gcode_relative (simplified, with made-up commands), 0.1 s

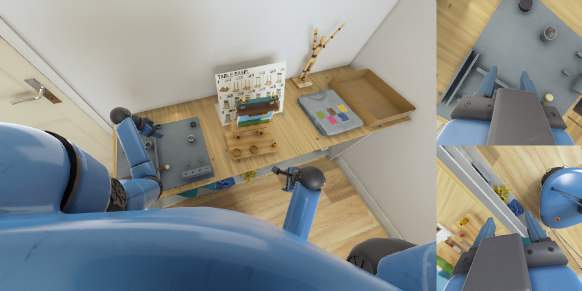R 360 -244 854, 25 -2 -97, -97 2 -25, 66. L 485 432 849, 32 -25 -91, -60 -80 1, 52. Base. Camera 94 14 1558, 47 10 -88, 21 -98 0

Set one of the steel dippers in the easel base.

T2 G91 G1 X-11.8 Y16.3 Z-7.0 A-0.1 B-0.3 C-1.1 S52.0
